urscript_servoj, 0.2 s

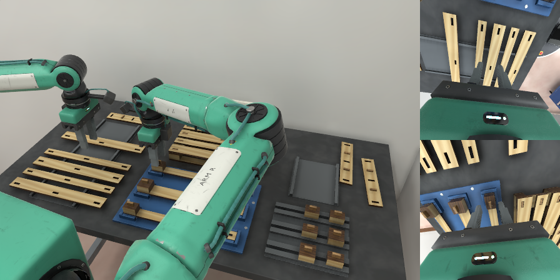R joints 99 10 -104 81 -80 80 -28, 618 32 64, 0 -1 -100, 99 11 0, 39. L joints 98 47 -91 111 96 -92 -20, 542 206 128, 0 -1 -100, -99 -11 0, 34. Torso joints 549. Base. Camera -54 -440 731, 73 33 -60, 40 -91 -1
servoj([1.7223, 0.1740, -1.8139, 1.4088, -1.3896, 1.3891, -0.4834]) # right
rq_move(165) # right
servoj([1.7073, 0.8202, -1.5968, 1.9332, 1.6781, -1.5996, -0.3462]) # left
rq_move(177) # left
set_torso([0.549])
set_base([0.000, 0.000, 0.0000])

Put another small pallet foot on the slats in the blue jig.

servoj([1.7623, 0.2562, -1.7959, 1.4786, -1.3706, 1.4213, -0.4965]) # right
servoj([1.7075, 0.8185, -1.5970, 1.9323, 1.6782, -1.6000, -0.3453]) # left
set_base([0.000, 0.000, 0.0004])
